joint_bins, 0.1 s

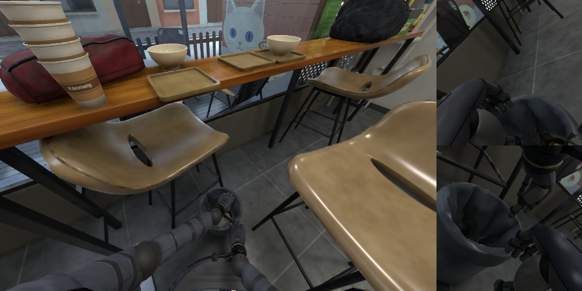R joints -14 5 -36 72 -72 -34 91, 351 -76 314, 24 -1 -97, 97 -3 24, 44, tips 15 17 125, 21 76 125, 4 76 125, -13 77 122, -28 79 109. L joints 20 2 -61 51 -30 -20 61, 489 -66 349, 21 -11 -97, -84 49 -23, 44, tips 15 -17 124, 21 -76 126, 4 -76 125, -12 -77 122, -27 -79 110. Torso joints 485. Base. Head 0 45. Camera 131 0 1199, 71 0 -71, 0 -100 0

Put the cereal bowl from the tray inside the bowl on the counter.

128 128 128 128 128 128 128 117 128 128 128 128 128 128 128 128 128 128 128 128 128 128 128 128 129 127 130 129 126 127 116 128 128 128 128 128 128 128 128 128 128 128 128 128 128 128 128 128 128 128 128 128
